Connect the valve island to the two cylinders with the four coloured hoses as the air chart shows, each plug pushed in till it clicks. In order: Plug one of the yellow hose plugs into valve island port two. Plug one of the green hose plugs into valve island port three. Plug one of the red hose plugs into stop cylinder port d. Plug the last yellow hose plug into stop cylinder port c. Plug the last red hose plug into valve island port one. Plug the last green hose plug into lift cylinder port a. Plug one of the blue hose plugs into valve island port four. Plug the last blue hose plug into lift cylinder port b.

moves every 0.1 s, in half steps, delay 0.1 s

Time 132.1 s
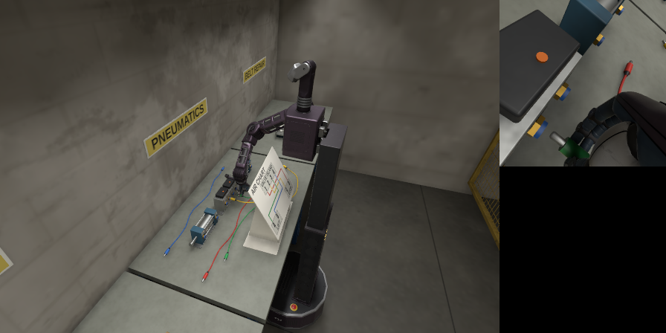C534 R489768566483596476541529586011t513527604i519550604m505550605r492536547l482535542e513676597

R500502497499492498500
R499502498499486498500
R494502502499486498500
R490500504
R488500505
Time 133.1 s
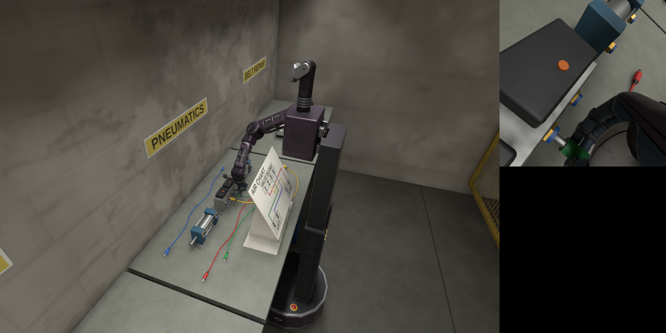C534 R486769567486595474535530589011t512527604i519550604m505550605r492536547l482535542e513675597

R499500498
hold
hold
R494500500t503524490i499488496m499488494r500500501l500500501
R489498499t506537479i498481491m499482489
R483498499t507541475i497479490m499479487e503506497
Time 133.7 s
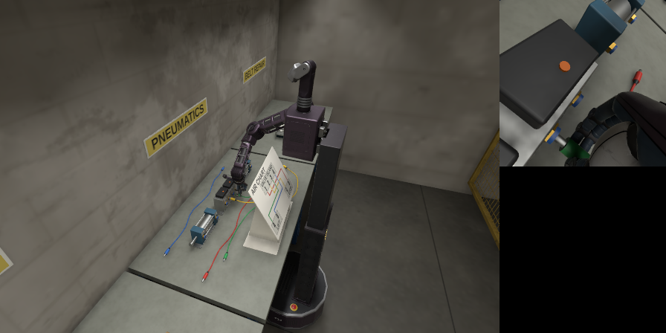C534 R486769567486595474535530589011t512527604i519550604m505550605r492536547l482535543e513676596

R482498500t508541475i498478489e506510498
R480500502r500500499
R480500502m499479487
R476498500
R472498501e500506494
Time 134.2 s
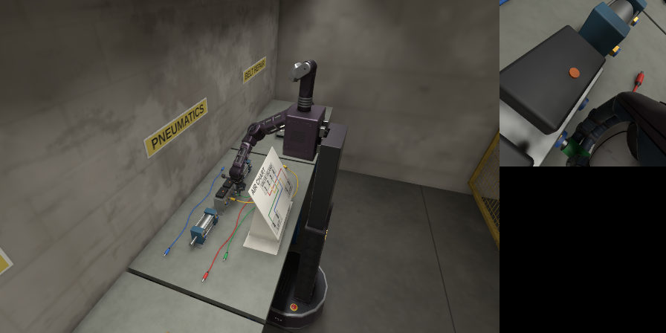C534 R484769568486596474536529589009t511528604i519550605m505550605r492536547l481535543e514677596

R469498501e502506496
R464498502t509540473i497478489l500500499e505510496
R463498500e502508493
R463498500e502508493
Re500502494
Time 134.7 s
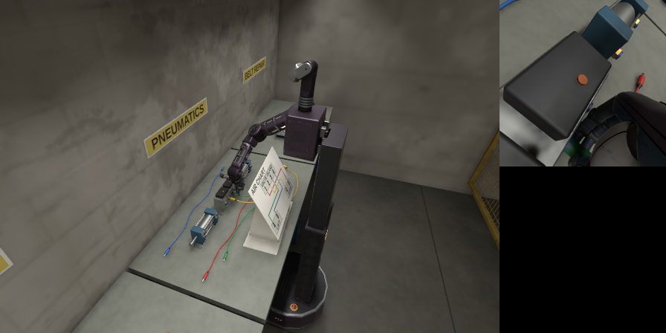C534 R482768568487596474536529589009t509530603i520551605m505552605r492536547l481535543e515679595

R466498501
hold
hold
R477498499
R486498499
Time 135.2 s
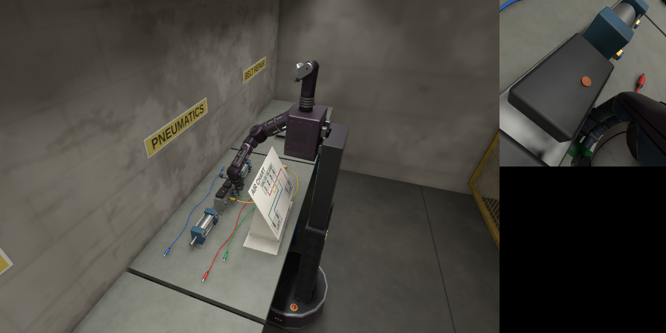C534 R481768568487596474537529589009t507531603i520552605m504552605r492536547l481535542e515680594

R496500498
R503500497
R510502496
R516502497
hold
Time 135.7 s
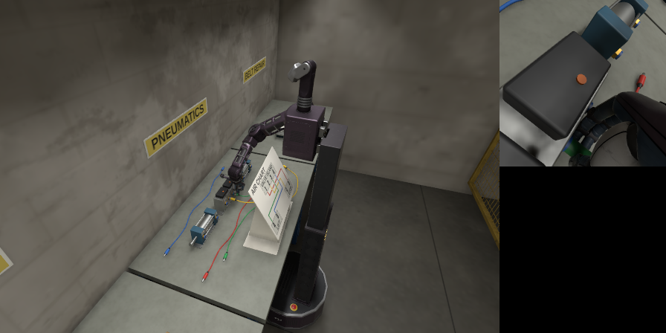C534 R482768568486596474536529589009t510530603i521552605m505552605r492536547l481535542e515679597

hold
hold
Rt504526487i497486494m499486493
Rt500505498i499498499m500497499
Rt500498500i500502500m500502500
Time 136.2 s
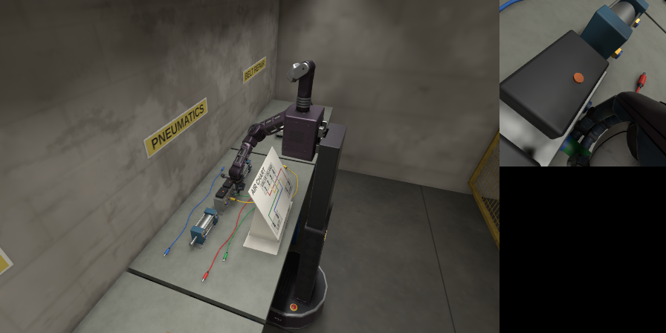C534 R483768568485595474535530589010t511529603i522551605m506552605r492536547l481535542e516679598

Rt500497500i500504500m500504500
Rt499493500i500507500m500507500r500499501l500500501
Rt500493500i499505500m499506500l500499503
R502500499i499502500m499502500r500500504l501498505
Rt501499501i499500500r500499503l501499503
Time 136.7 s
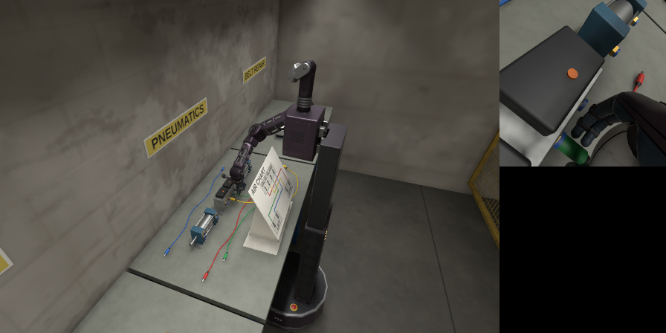C534 R484769568485595474535530589025t511521604i521558605m505559605r492535548l481534544e516680598

Rr500499506
Rl500500501
hold
Rt501500500r500500502l500500501
Rl500500501
Rt501496500i500503500m500504500l500500501
R505482496t500496500i500504500l500500501
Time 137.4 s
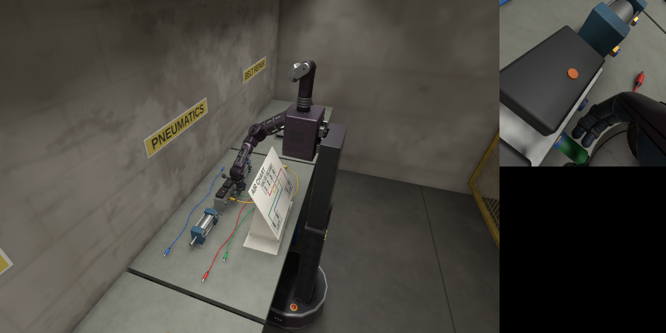C534 R484769568486595474535530589024t513521605i520558605m505558605r492534555l482533548e516680598

R507460496l501500502e489472521
R514436509494508500500e486446547
R519422528487518501500t500499500e494430572
R522426547479528500500e507426590
R520442559475532498500e525442592
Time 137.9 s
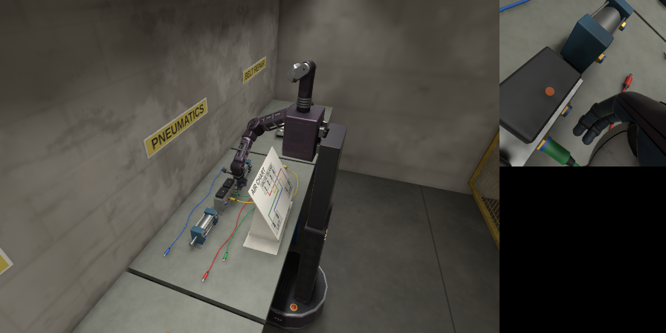C534 R486759569484594471539533586032t513517605i520562605m505562605r492534555l482533550e514671606

R520460565475536496500
R518470564476536494500
R523476562479538492500
R527478558485538489500
R532482552494540487500
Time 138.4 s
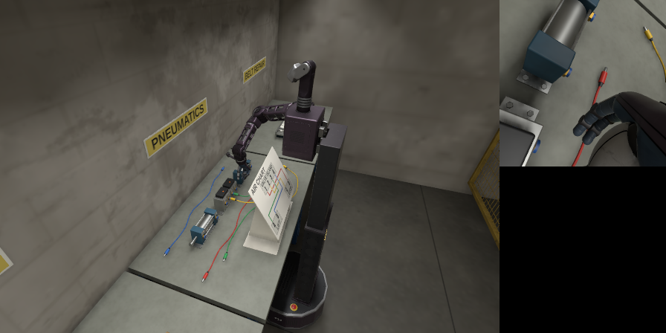C534 R491749584476588460561546565032t513517605i520562605m505562605r492534555l482533550e523662625

R537486542500540484500
R542490535507538483500
R545492530511538482500
R546498526514536482500e508484512
R548502524514538482500e502480509
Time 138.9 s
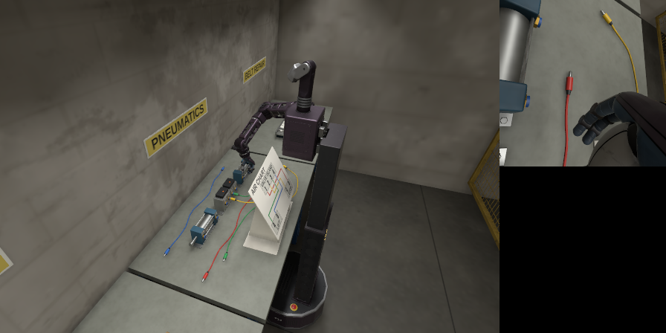C534 R499746594475591468583537541032t513517605i520562605m505562605r492534555l482533550e531660634

R551508527514538482500e511486512
R552514532511538482500e520502514
R553522536508538482500
R549528537508538482500
R542530535507538481500
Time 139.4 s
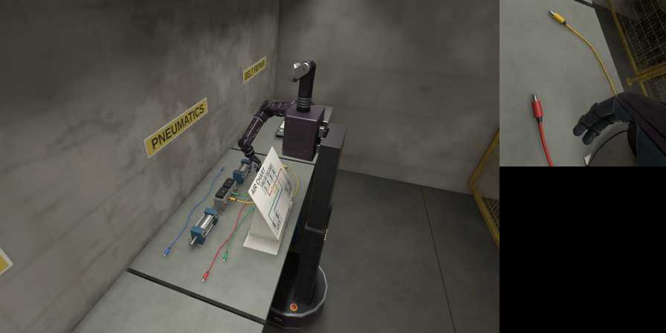C534 R511748602481597483596522516032t513517605i520562605m505562605r492534555l482533550e535658637

R533530532505538482500
R525530529507538483500
R520530525510538484500
R514534519510538484500
R510540515510538484500
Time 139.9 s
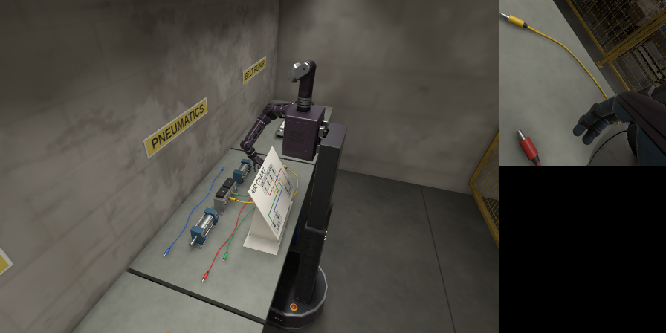C534 R519755611491599493599508486032t513517605i520562605m505562605r492534555l482533550e539664637

R506550510508534488500
R504554507506526492500
R503542503505514496500
hold
hold
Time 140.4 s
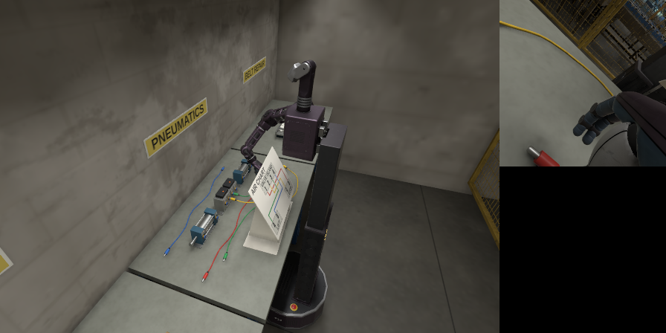C534 R521766614500600499593500463032t513517605i520562605m505562605r492534555l482533550e538673632

hold
R499528498500500500500
R499554498
R500566497
R500554497
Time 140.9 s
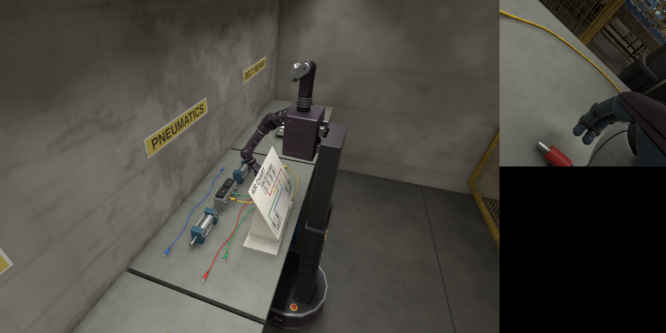C534 R521773614501600500593499462032t513517605i520562605m505562605r492534555l482533550e537677629

R500540497
R500526497
hold
R502504499
hold
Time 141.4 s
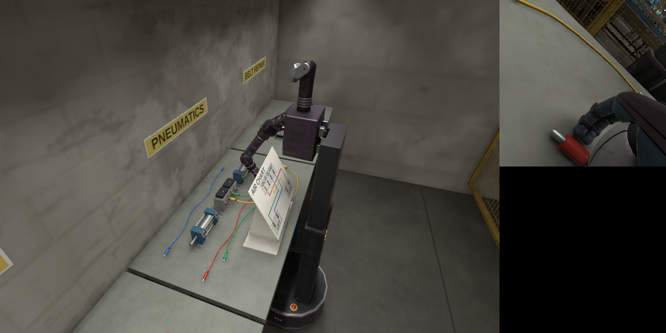C534 R521780614500600500593500462032t513517605i520562605m505562605r492534555l482533550e536684622

hold
Rt500505500i500495500m500495500
hold
Rm500495500
Rt500505500i500495500m500495500
Rt500505500m500495500
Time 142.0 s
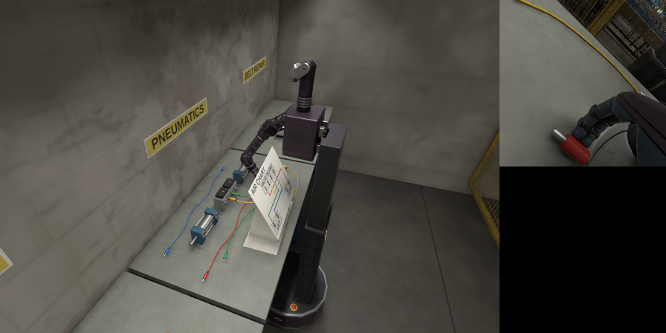C534 R521780614500600500593500462026t512518605i520557605m505557605r492534555l482533550e536684622

Rt500506500i500495500m500495500
Rt500507500i499495500m500495500
R503504497t500508499i499495500m500495500
Rt500509499i500495500m500495500
Rt500510499i500495500m500495500
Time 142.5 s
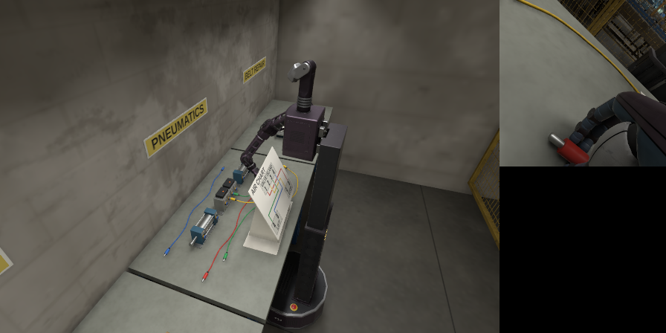C534 R520780614499600500593501462018t512520605i520550605m505550605r492534555l482533550e536683623

Ri500495500m500495500
Rt500504499i500495500m500500499
Rt501509498i499498499m500498498
Rt501515496i499496498m500495497r500500498l500500499
Rt502522494i498495497m500493497l500500498
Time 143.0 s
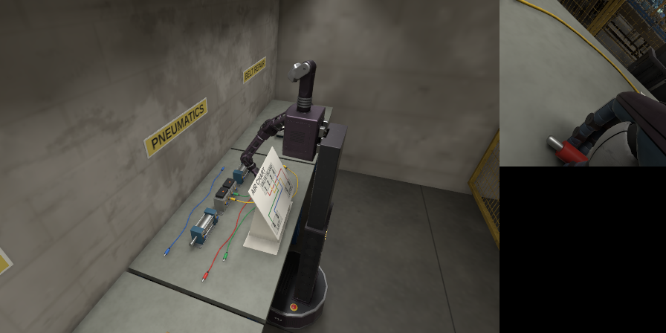C534 R521780614499600500593501462013t512520605i520545606m505547605r492534555l482533550e536683623

Ri499494497r500500497
R505500496m499493497l501500498
R505492496i499493497r500500498l501500498
R503478497r500500498
R502458499
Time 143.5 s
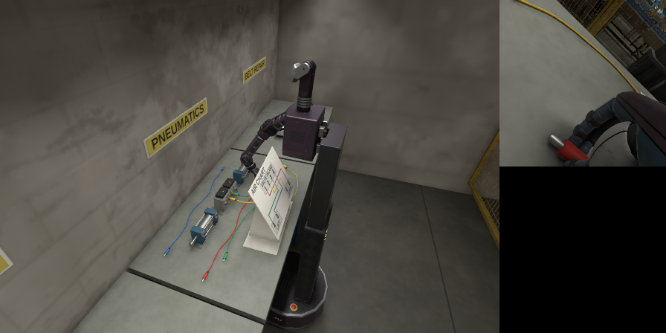C534 R521780614500600500593500462011t512523605i520546605m505547605r492534552l483533547e536683623

R502456499m500492496r500500498l500500498
R502470499
hold
Rr500501498l500500498
hold
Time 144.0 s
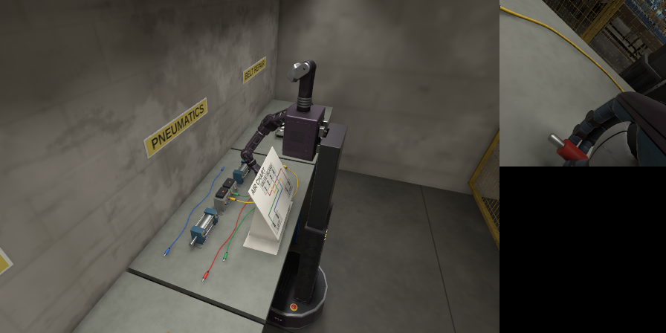C534 R521773614500600500593500462011t512523605i521546605m506547605r492534549l482533545e537678628

R500496497
R500480500500494503500
R500462503498486504500r499501499l500501500
R500454506498474507500
R501462510497466508500
R499472514496460511500e500464521
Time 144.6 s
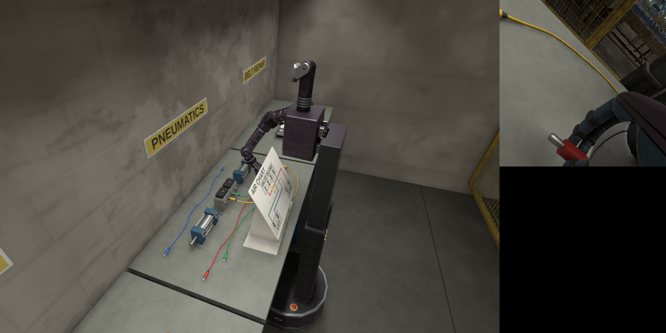C534 R521768615498600499595502470011t512523605i521546605m506547605r491535547l482534543e538673632

R499480517496458511500
R502480520496458511500
R504476523498458510500
R505472527499458508500
R504468529498458507500
